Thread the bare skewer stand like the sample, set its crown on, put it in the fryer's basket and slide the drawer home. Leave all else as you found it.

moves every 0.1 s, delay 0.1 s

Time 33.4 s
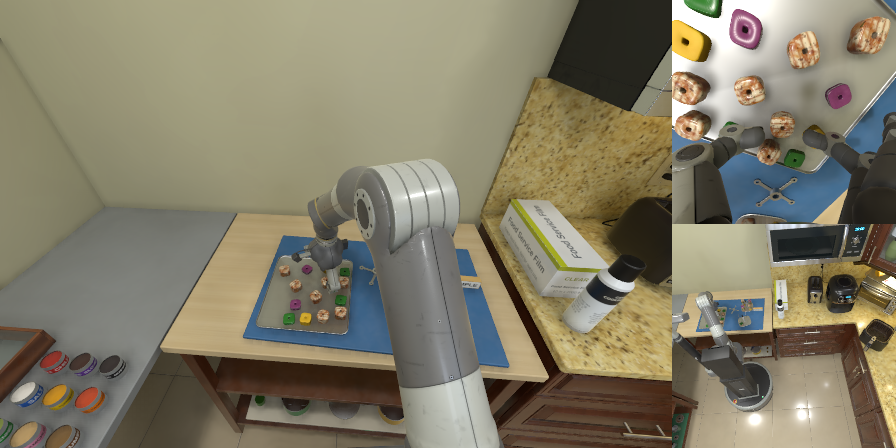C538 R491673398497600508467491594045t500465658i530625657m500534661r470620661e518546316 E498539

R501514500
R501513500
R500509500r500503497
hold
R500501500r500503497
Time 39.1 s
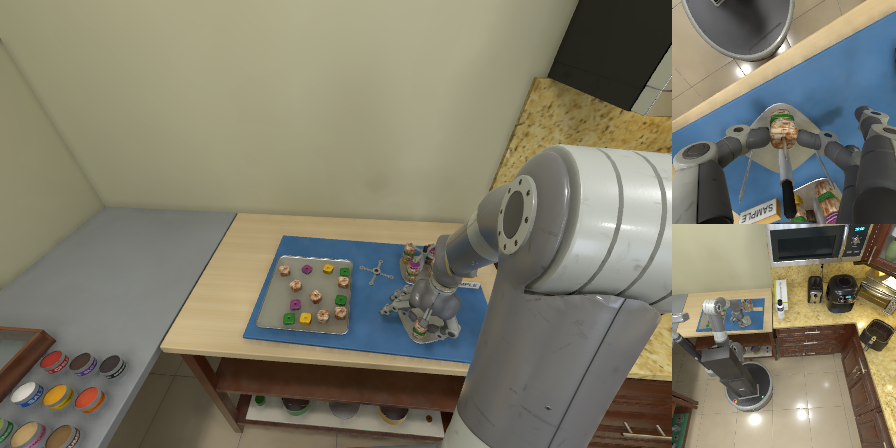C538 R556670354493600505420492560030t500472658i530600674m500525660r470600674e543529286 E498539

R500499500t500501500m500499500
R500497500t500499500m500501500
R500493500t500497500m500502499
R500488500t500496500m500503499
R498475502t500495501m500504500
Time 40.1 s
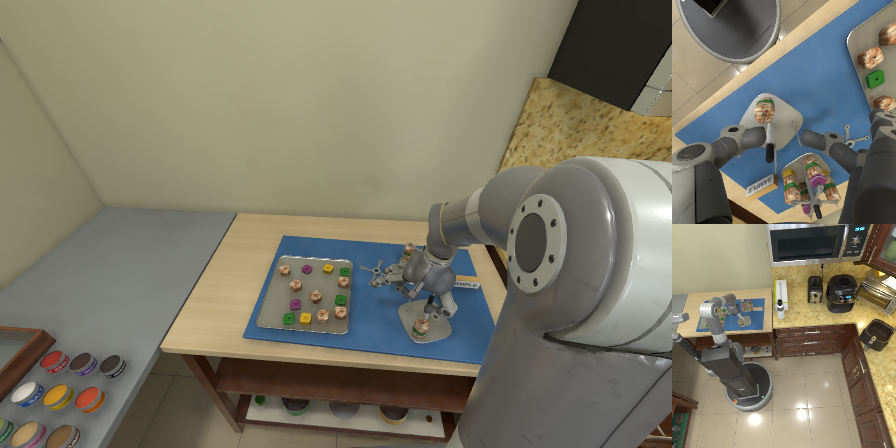C538 R550652360494600506429492570042t500466658i530615664m500531660r470617664e539526276 E498539

R466491530500517500500i500507494
R465491531500517500500r500504496
R464491533500516500500
R464491533500516500500
R472494526500516500500
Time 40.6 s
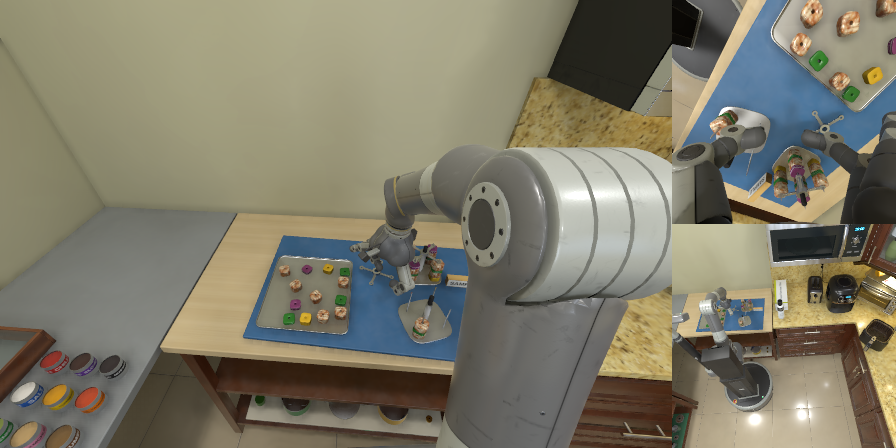C538 R531647378497600506455493589042t500466658i530624658m500532660r470624657e536529286 E498539

R480497518500517500500
R482504516500518501500
R479512518500518501500
R473520524500516500500e483514527
R469524529500515500500
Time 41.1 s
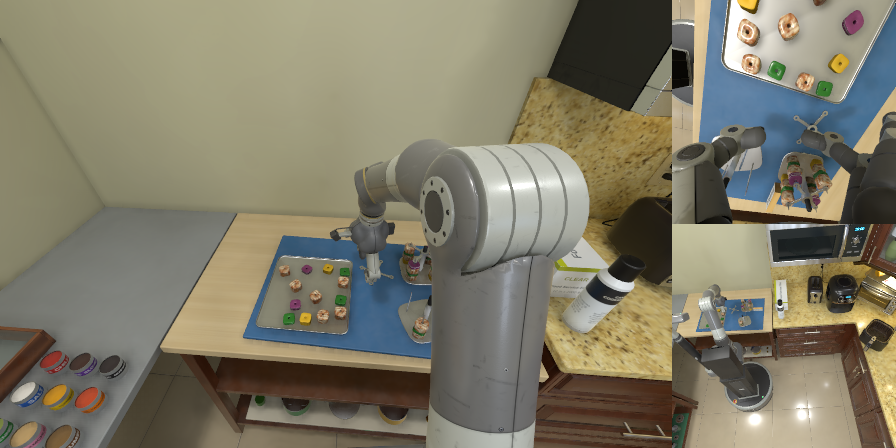C538 R518649389499600505487495599042t500466658i530624657m500532660r470624657e531533297 E498539

R468525529500515500500
R470523528501517500500
R471522527501518500500
R470522526500518500500
R472523526500517500500
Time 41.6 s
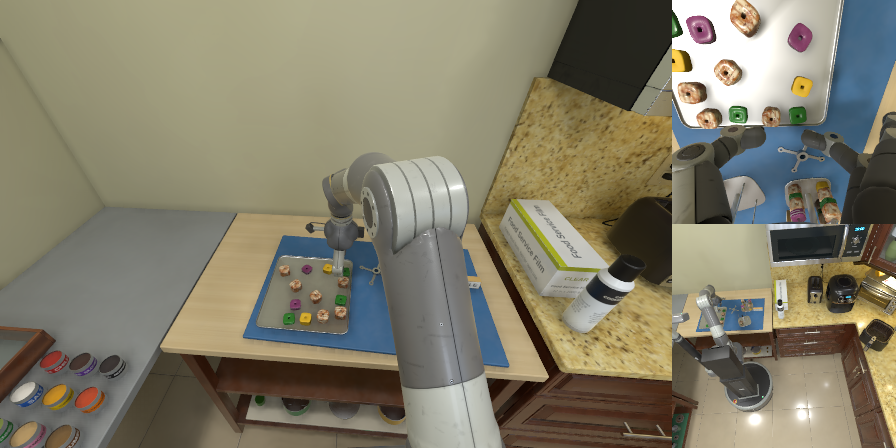C538 R500663406502600504523496597042t500466658i530624657m500532660r470624657e517548318 E498539

R475522524501516501500
R484519515501510501500
R493515506501504500500
R499508502
R500503500
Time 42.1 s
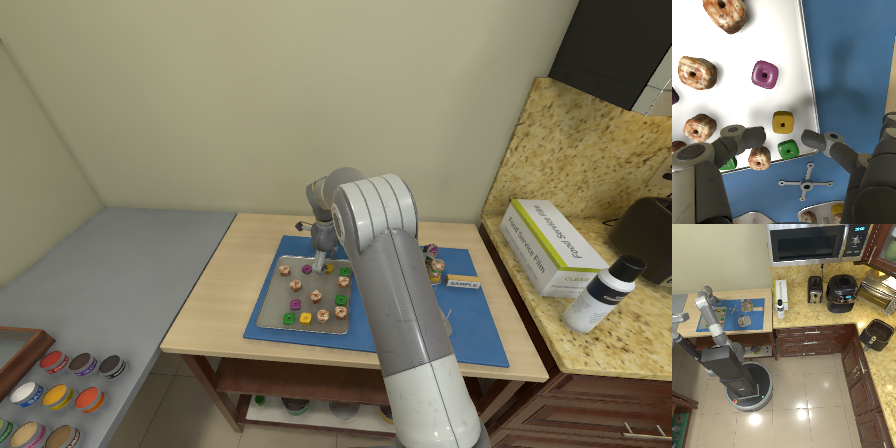C538 R492672413502600504539496592042t500466658i530624657m500532660r470624657e511557325 E498539

hold
hold
R500502500
R500507500
R501512500
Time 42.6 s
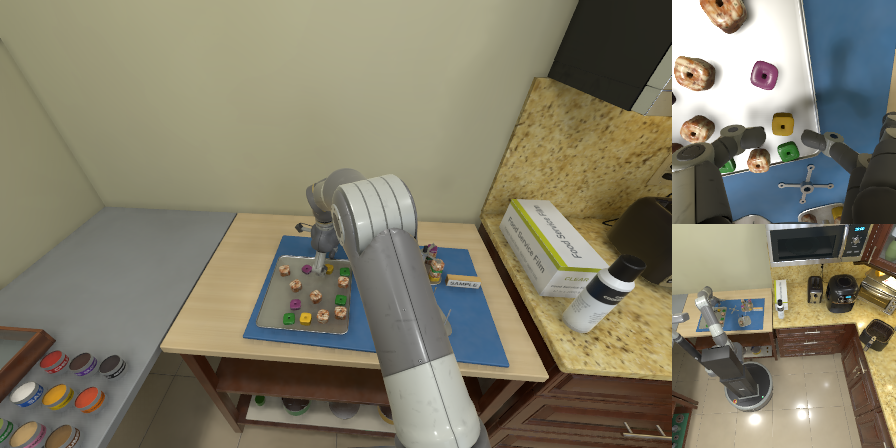C538 R492674413502600504538495592042t500466658i530624657m500532660r470624657e511557326 E498539

R501514500
R500511500
R500507499
R500504499
R500501500
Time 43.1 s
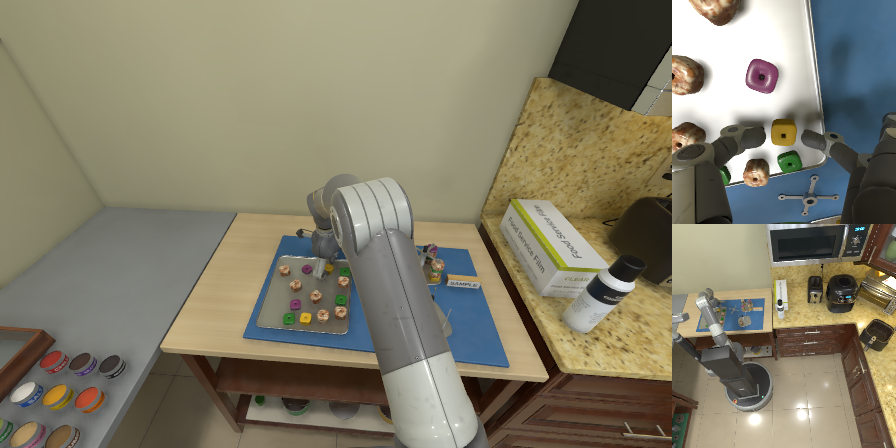C538 R492679413502600504538495592042t500466658i530624657m500532660r470624657e510559328 E498539

hold
hold
Rt500505500m500496500
Rt500513500m500488500
Rt500513500
Rt500511500m500490500
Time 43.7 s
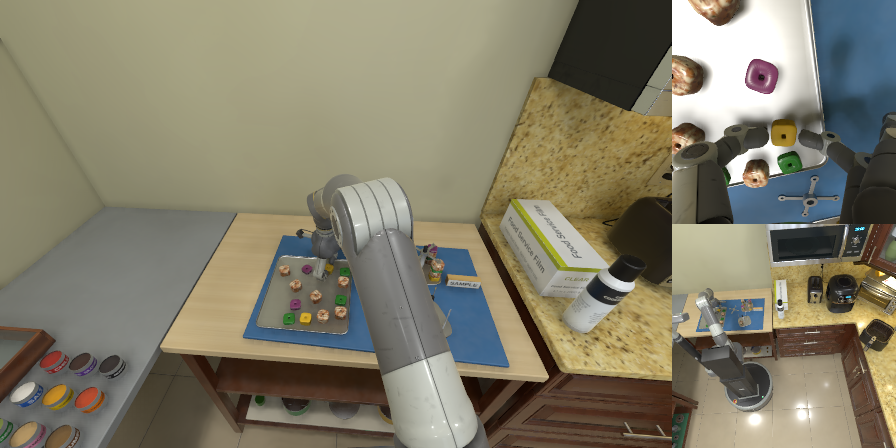C538 R492679413502600504538495592027t500474658i530624657m500524660r470624657e510559328 E498539

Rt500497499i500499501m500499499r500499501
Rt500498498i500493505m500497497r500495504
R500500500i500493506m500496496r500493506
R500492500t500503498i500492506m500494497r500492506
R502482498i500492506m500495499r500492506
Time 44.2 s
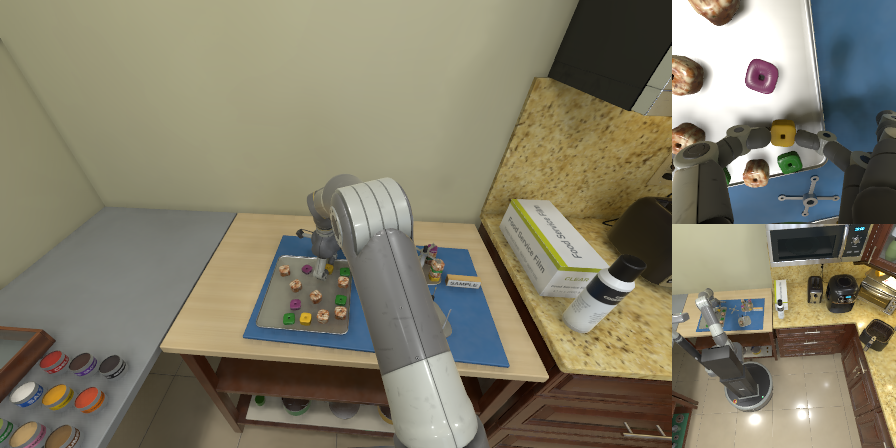C538 R492678413502600504538495592027t500472658i530618663m500523659r470618662e510559327 E498539

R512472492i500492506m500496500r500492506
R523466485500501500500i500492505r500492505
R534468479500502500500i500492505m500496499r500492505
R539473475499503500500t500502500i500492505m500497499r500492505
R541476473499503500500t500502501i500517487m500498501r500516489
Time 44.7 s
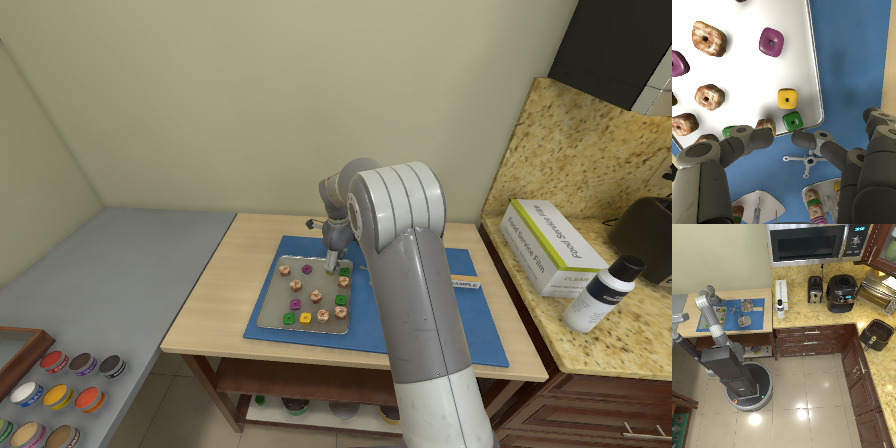C538 R503664406502600505540495591020t500475656i530607670m500519659r470608669e516549319 E498539

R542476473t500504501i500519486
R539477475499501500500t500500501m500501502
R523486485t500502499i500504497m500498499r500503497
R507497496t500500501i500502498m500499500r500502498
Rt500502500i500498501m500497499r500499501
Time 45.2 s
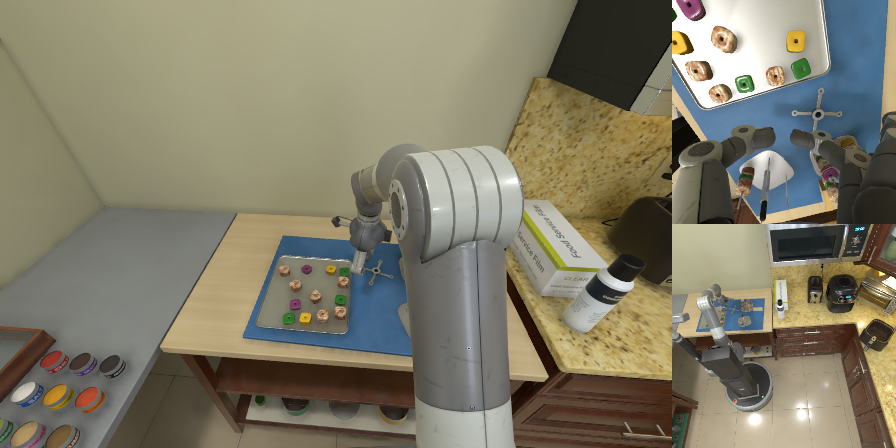C538 R520653394501600505543495590016t500478657i530623658m500517659r470623659e525537305 E498539

Rt500503499i500492506m500496498r500492506
Rt500502500i500502499m500501501r500501499
R498501501t500494500i500503498m500510501
R493503504t500486501i500505496m500517502
R486508509500499500500
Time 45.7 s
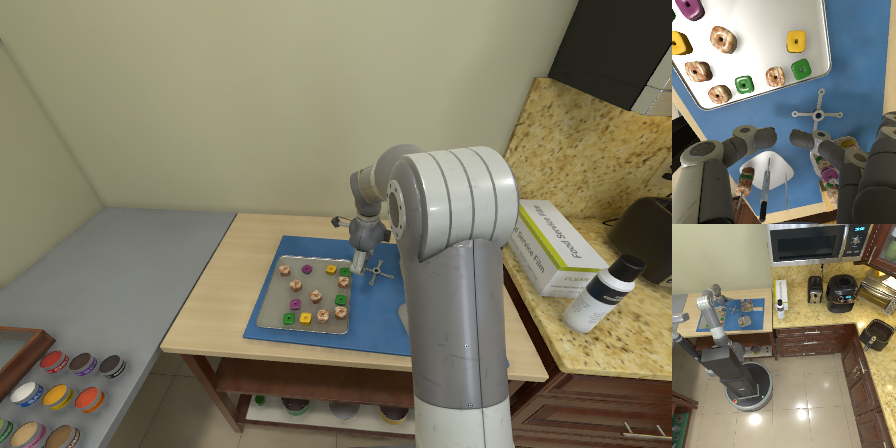C538 R520654395502600504543496590019t500477658i530624658m500520660r470623658e525538305 E498539

R476514516i500502498m500509500
R468519522500498500500t500496500i500503497
R464522524500497500500
R465522524501497500500
R466522523501497500500
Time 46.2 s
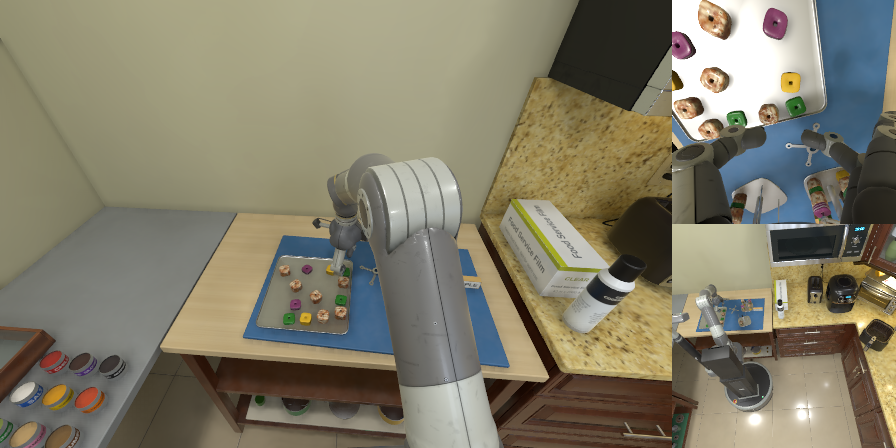C538 R505663405502600503539497592042t500466658i530622659m500532660r470624657e519546316 E498539

R471521519
R484519511
R494513503
R500506500501500501500
hold
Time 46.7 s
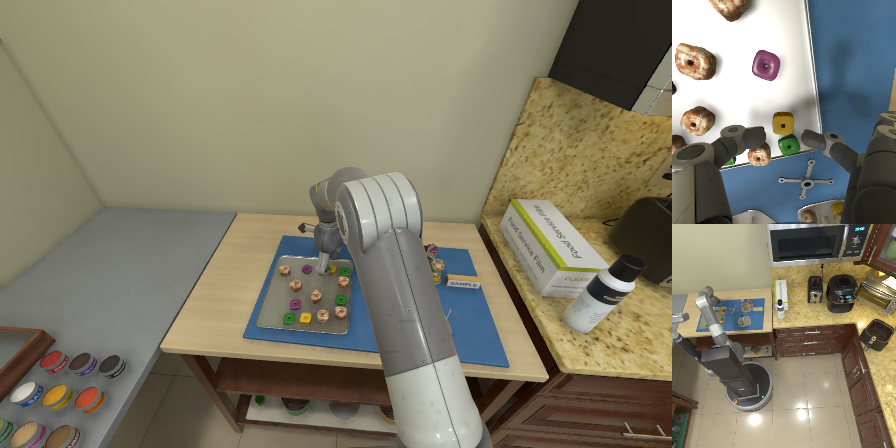C538 R494673412502600503537496593042t500466658i530622659m500532660r470625657e512556325 E498539

hold
R500499500
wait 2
R500502500
R501506500
R501511500
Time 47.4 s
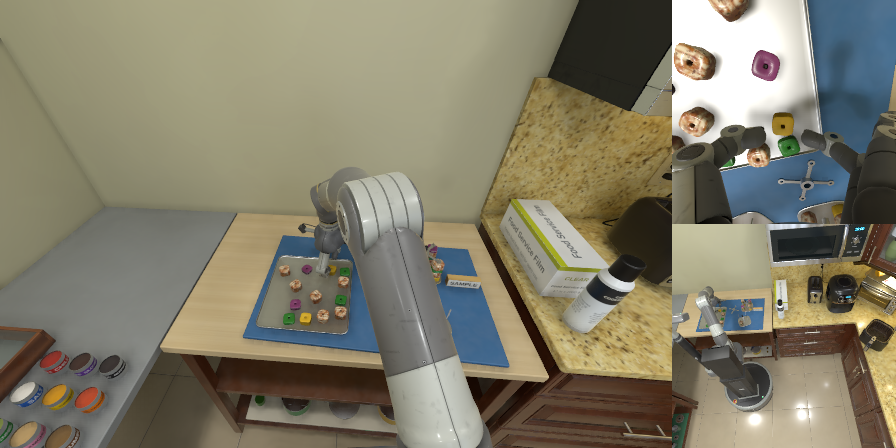C538 R495673412502600504537496593042t500466658i530622659m500532660r470625657e512556325 E498539

R501514500
R500513500
R500509500
R500504500
hold
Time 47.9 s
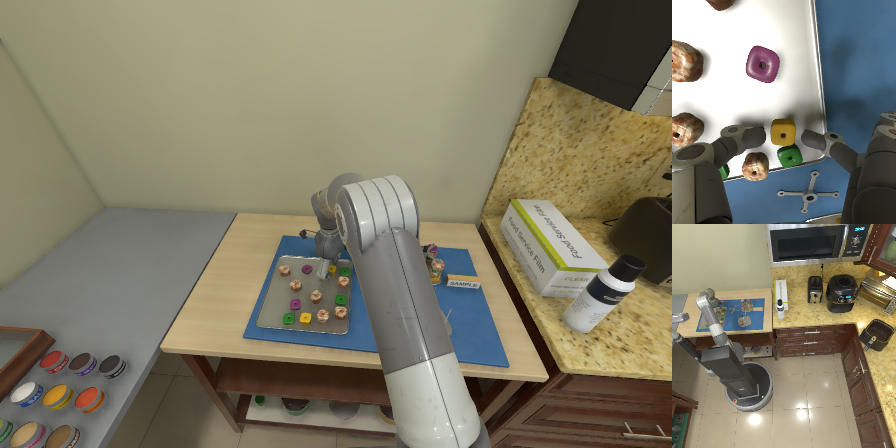C538 R495679412502600504537496593042t500466658i530622659m500532660r470625657e512558327 E498539

hold
Rt500503500i500503498m500493500
Rt500509500m500488500
Rt500512500m500488500
Rt500503499i500501499m500499499
Rt500502499i500495504m500499498r500495505
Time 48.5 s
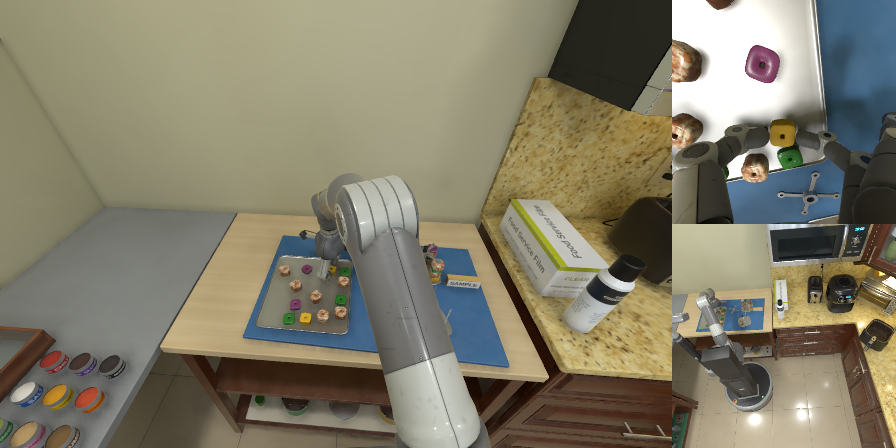C538 R495679412501600504537496593028t500472658i530624658m500523660r470625657e512558327 E498539

Rt500501498i500493506m500497497r500493506
R500497500t500502499i500493506r500493506
R500489500t500503499i500492506m500496499r500492506
R504480497i500492506m500496499r500492506
R514470491i500492506r500492506
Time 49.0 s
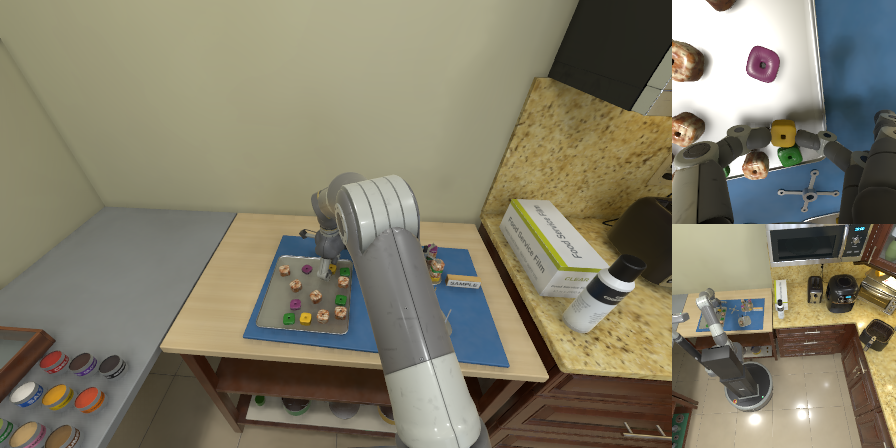C538 R495677412502600504537496593028t500473658i530617663m500524659r470617663e512557326 E498539

R525466483500501500500t500503499i500492505r500492505
R534469478500503500500i500492505m500496499r500494504
R539474475r500495503
R540477474499502500500t500503499i500495503r500495503
R540476474499503500500
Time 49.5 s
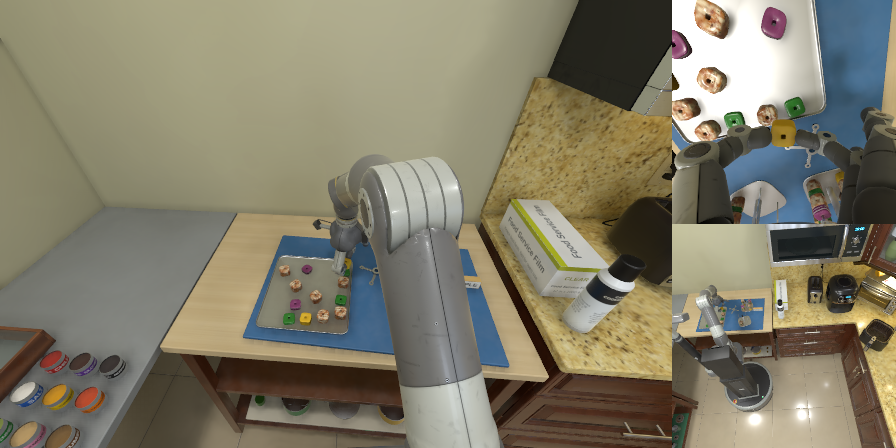C538 R509662403501600505540495592027t500473658i530605671m500524660r470607671e520544314 E498539

R540476474
R541476474499502499500
R541476473499502499500i500498501m500495498r500498501
R541480473499503500500
R542490472499503500500
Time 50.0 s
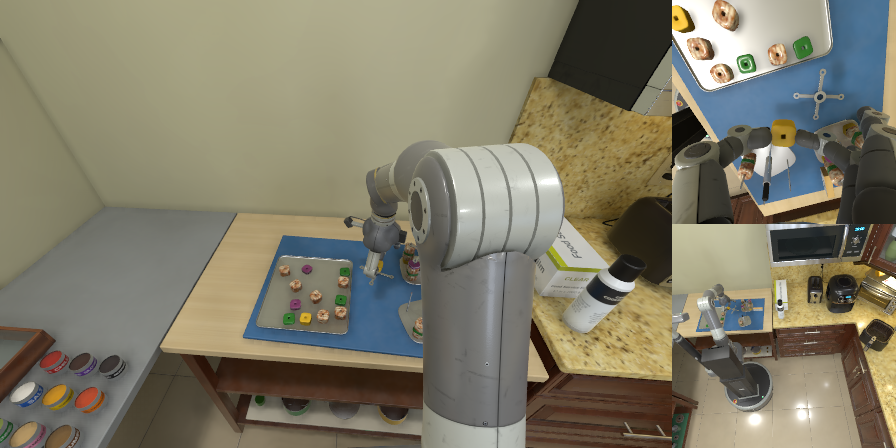C538 R531648388502600505543495590027t500473658i530602673m500524660r470603673e529533297 E498539

R544499472499503500500
R544503471499503500500
R544504471499502499500
R545504471499502499500
R544504471499503500500
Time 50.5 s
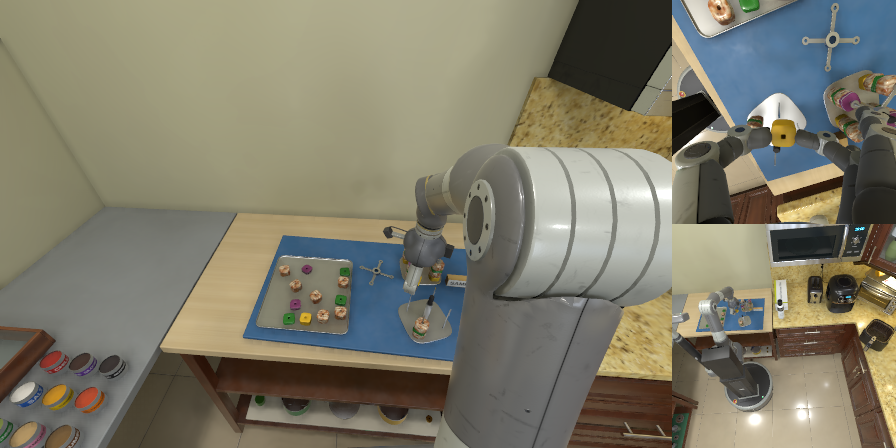C538 R555647372502600504548495588027t500473658i530601674m500523660r470602673e536528285 E498539

R543504472
R538504476500502499500
R527503482
R516501490
R506500496
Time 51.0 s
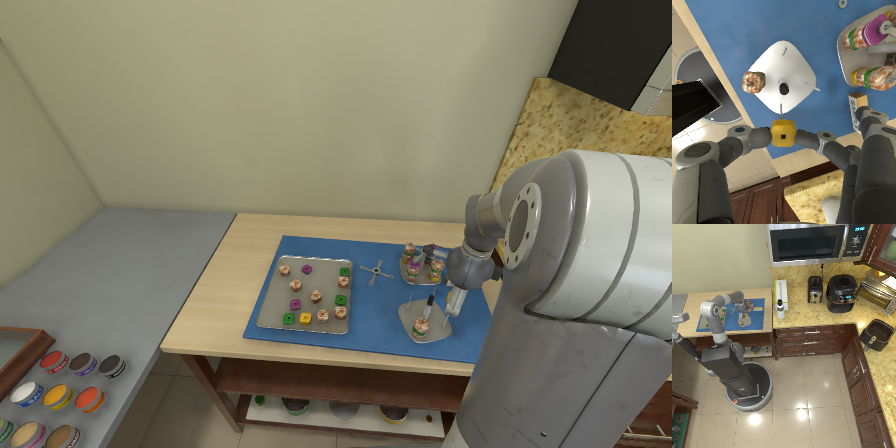C538 R575649358502600504551495586027t500473658i530601674m500523660r470602673e540527279 E498539

R501500499
hold
hold
R496506503
R493513505
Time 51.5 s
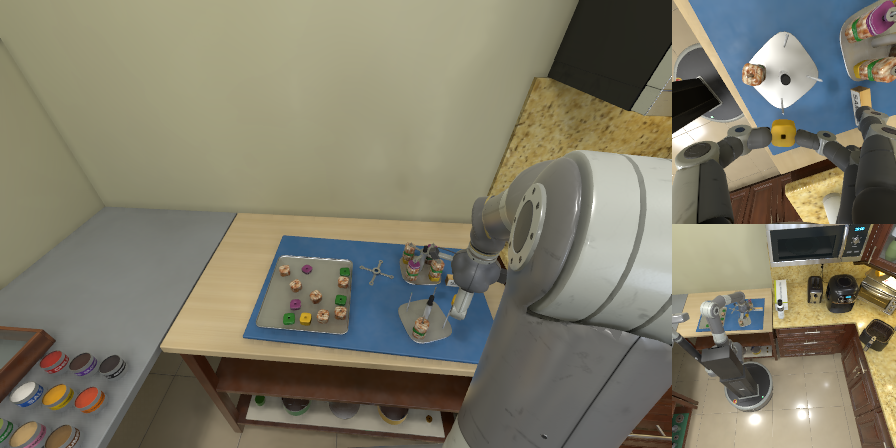C538 R577649357502600504551496586027t500473658i530601674m500523660r470602673e540527279 E498539

R494516504
R498517501
R500516500
R500517500
R500526500
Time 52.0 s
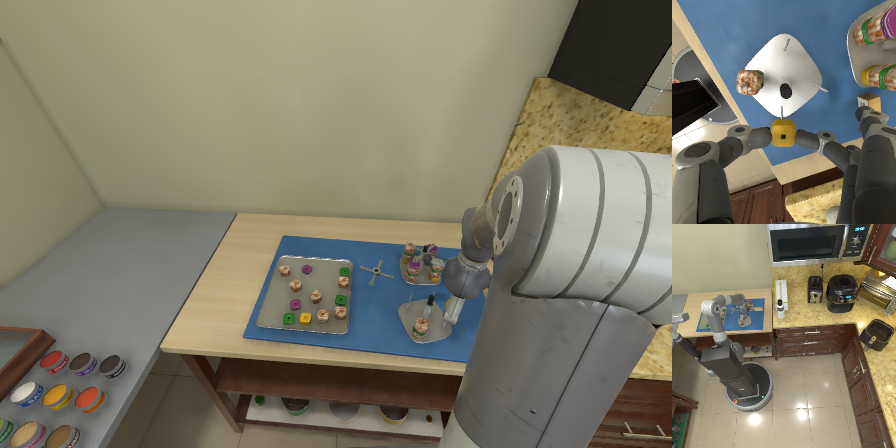C538 R575657358502600504551496586027t500473658i530601674m500523660r470602673e540528285 E498539

R500535500
R500538500
R500536499
R500526499
R500515500
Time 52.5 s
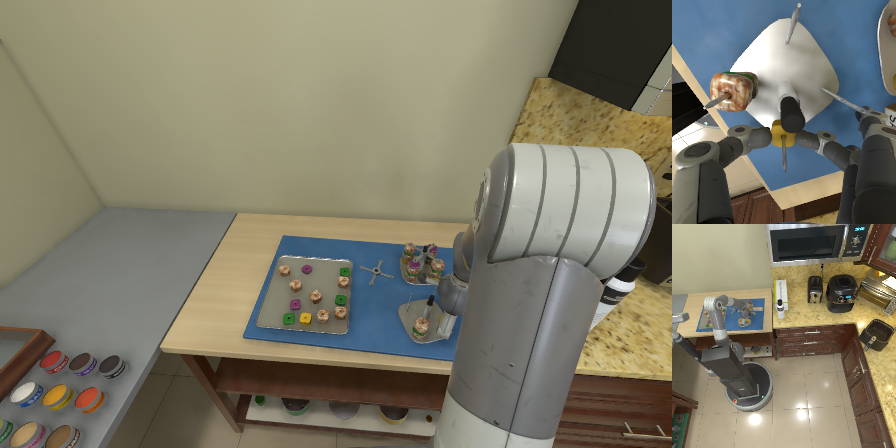C538 R575675358502600503551496586027t500473658i530601674m500523660r470602673e542533297 E498539

R500506500
hold
hold
R500499500m500497499r500499500
R500497500t500501500m500499500
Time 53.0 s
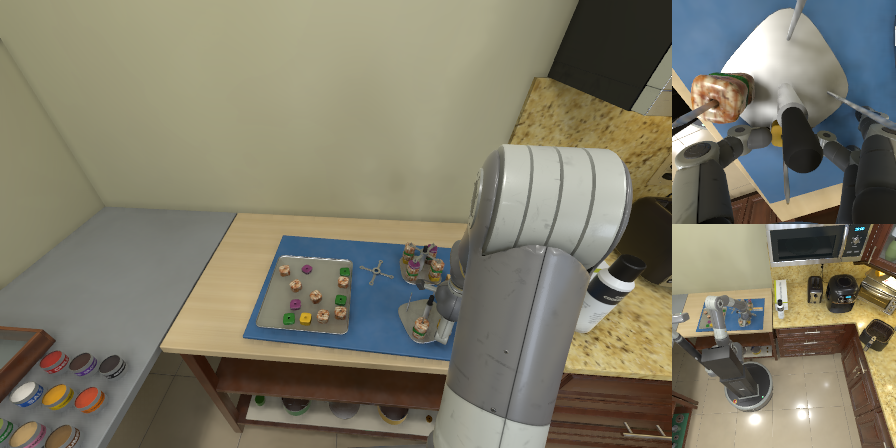C538 R575679358502600504551496586027t500473658i530601674m500523660r470601674e543534300 E498539

R500493500t500499500m500501500r500501500
R500486500t500498500m500502500r500501500
R500472500t500496500m500503500
R499459500500501500500t500495500m500504500
R494452503t500493500i500512493m500508500r500511493
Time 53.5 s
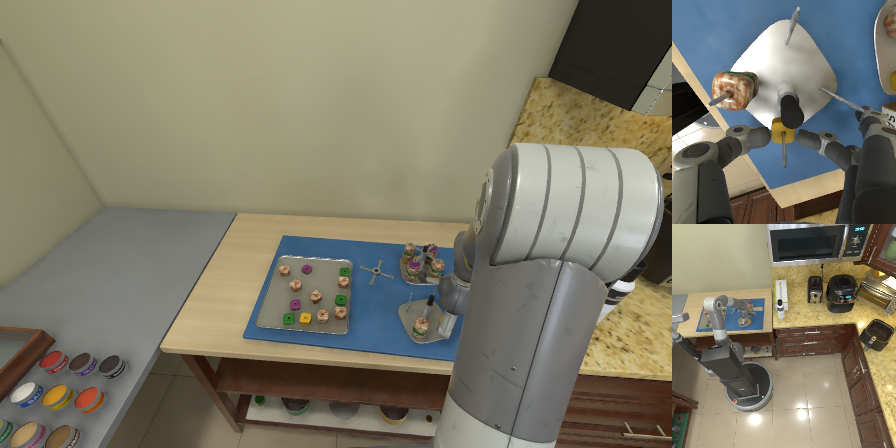C538 R575670358502600504551495586032t500471658i530601674m500526660r470602673e542532294 E498539

R487453508499503500500i500516490r500514491
R476465514499510500500i500516489r500518487
R466477519499516500500i500512491r500513490
R458485523499518500500i500509492r500509492
R455489525500518500500i500507494r500506495
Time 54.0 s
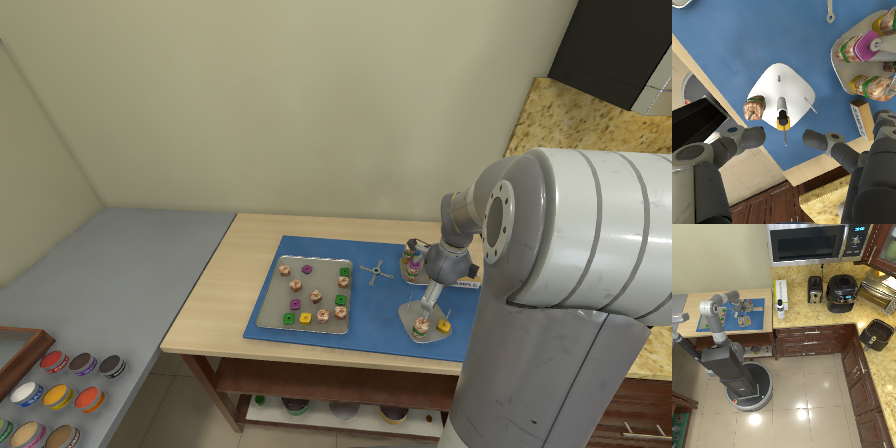C538 R560650366503600503569496573045t500465658i530620661m500533660r470621660e537528283 E498539

R453490526500516501500
R454490525500514501500
R465493519500516500500
R475499513500518500500
R475509514501517501500
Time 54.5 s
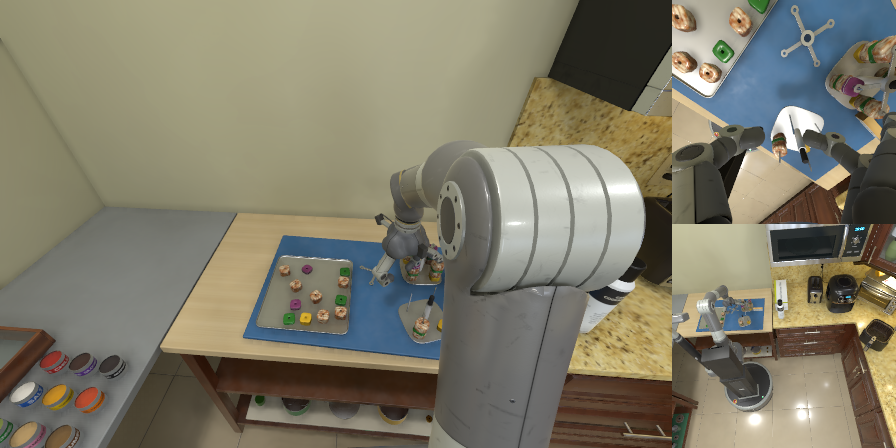C538 R541646377504600502586495550046t500464658i530624657m500534660r470625657e532530289 E498539

R468519518501517501500
R463525521500516500500
R460527522500515500500
R460528522501516500500
R461528521501517500500
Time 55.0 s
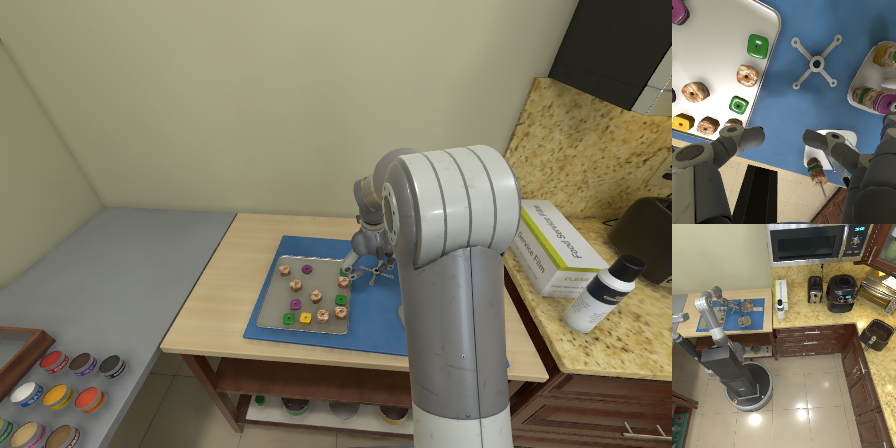C538 R522657388505600500598495521046t500464658i530624657m500534660r470625657e523536302 E498539

R462527521501517501500
R465525519501517501500
R478522512501511500500
R491518505501504500500
R499509502
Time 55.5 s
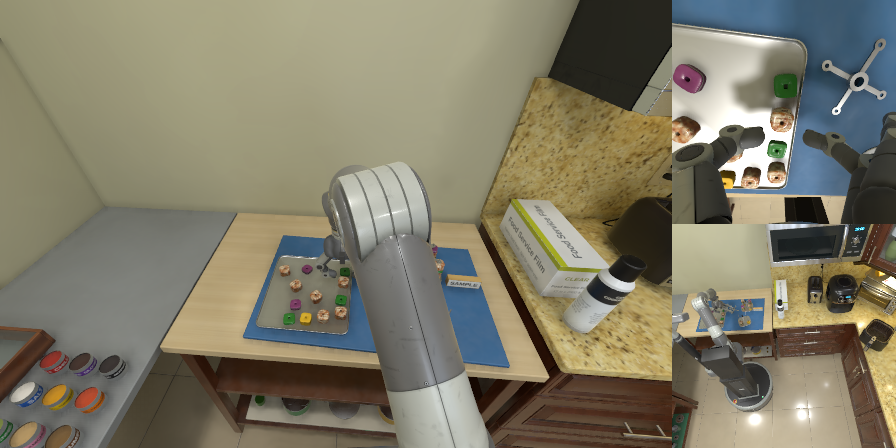C538 R505671397505600499600495494046t500464658i530624657m500534660r470625657e511547315 E498539

hold
R500500500
hold
hold
R501503500
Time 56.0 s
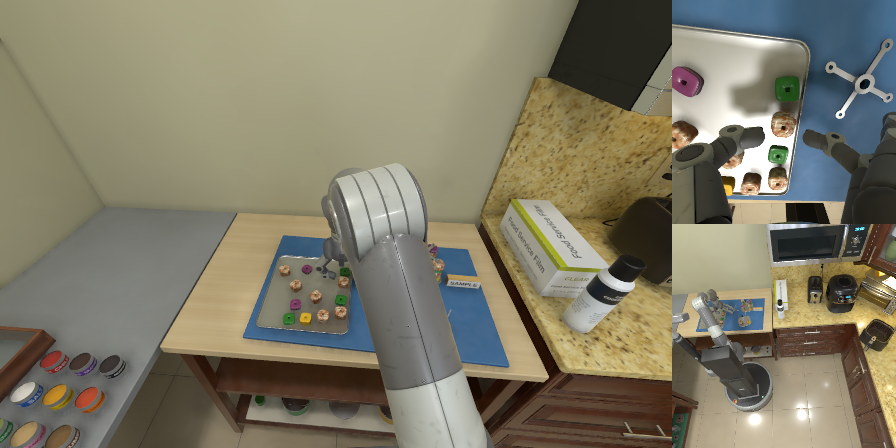C538 R505673398505600500600495494046t500464658i530624657m500534660r470625657e510548316 E498539

R500506500
R500511500
R500513500
R501511500
R501508500
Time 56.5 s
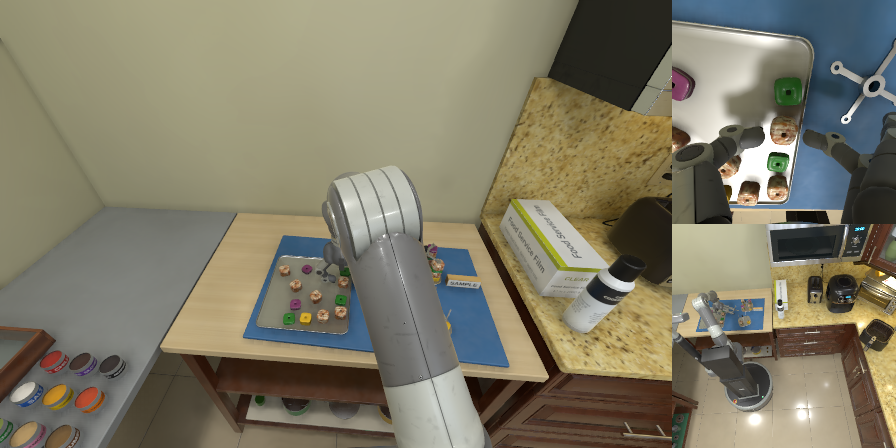C538 R505678398505600500600495494046t500464658i530624657m500534660r470625657e510550318 E498539

hold
hold
hold
hold
Rt500502500m500496500
Rt500510500m500488500
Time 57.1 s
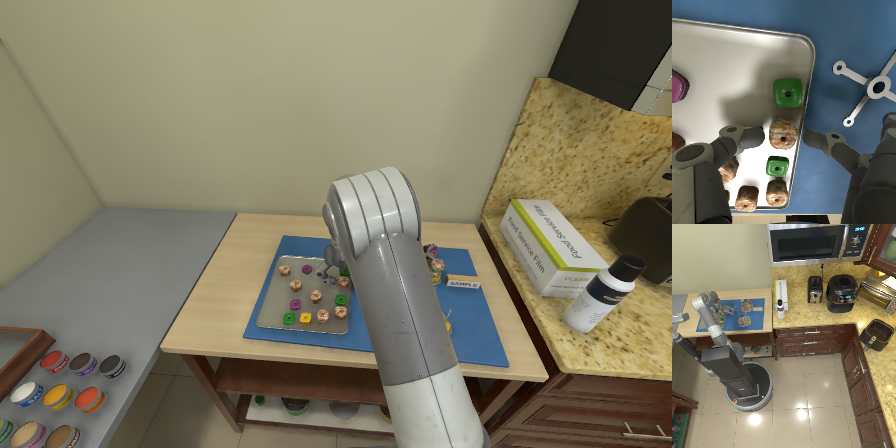C538 R505679398505600500600495494046t500464658i530624657m500533660r470625657e509551319 E498539

Rm500488500
Rt500506500m500496500
Rt500502499i500498502m500499498r500497502
Rt500502498i500493506m500497497r500493506
R500499500r500493506
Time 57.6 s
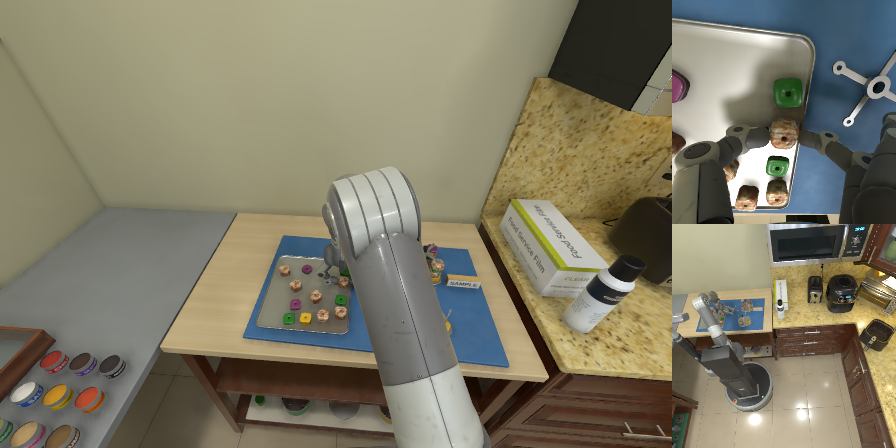C538 R505679398505600500600495494031t500471658i530622659m500526660r470622659e509551319 E498539

R500491499t500503499i500492506m500495499r500492506
R502482498i500492506r500492506
R512471493500495500500i500492506r500492506
R523465487500490500500t500503499i500492505m500495498r500492505
R534465482500487500500i500492505r500492505
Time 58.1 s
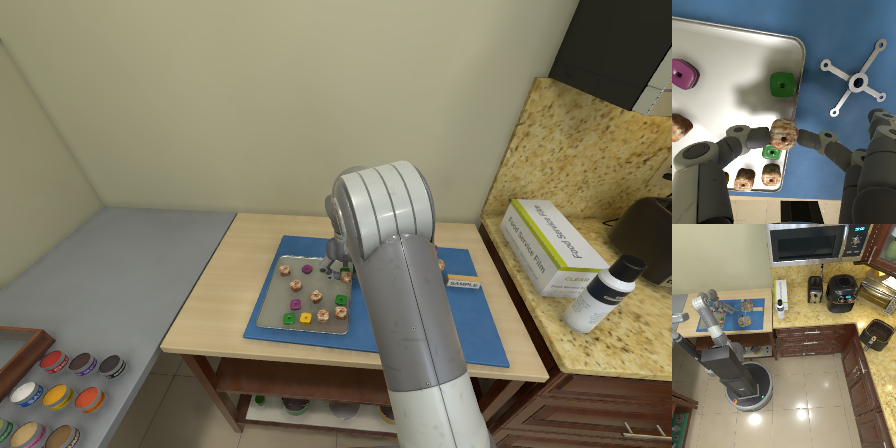C538 R510668395504600501600496501030t500472658i530610668m500525660r470610668e514544312 E498539

R539469478499484500500i500494504r500493504
R541471477499483500500i500493504r500493504
R542472477499484500500
R542472476499486500500i500497501r500496502
R540473477499486499500i500498501
